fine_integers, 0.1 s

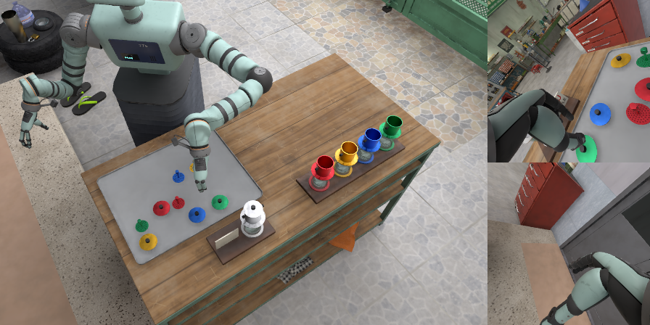R 425 -367 794, 0 0 -100, 94 -33 0, 81, tips 13 -10 103, 18 89 104, 3 90 105. L 621 323 885, 0 1 -100, -97 -26 0, 16, tips 13 -18 104, 13 -56 105, 5 -37 62. Base. Camera 1255 533 1961, -57 -6 -82, -11 99 0
42481,-36684,79431,-25625,-18129,20,8060,1263,-1035,10330,1782,8898,10428,340,8963,10528,62071,32272,88470,-24929,19086,119,1556,1286,-1837,10437,1296,-5635,10493,545,-3672,6191,0,0,0

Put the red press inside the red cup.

42487,-36708,79400,-25625,-18134,-7,8060,1258,-1031,10331,1785,8896,10429,337,8961,10529,63040,26624,85663,-24305,19897,-73,1568,1281,-1928,10476,1294,-5984,10542,542,-3591,6237,3,-7,2
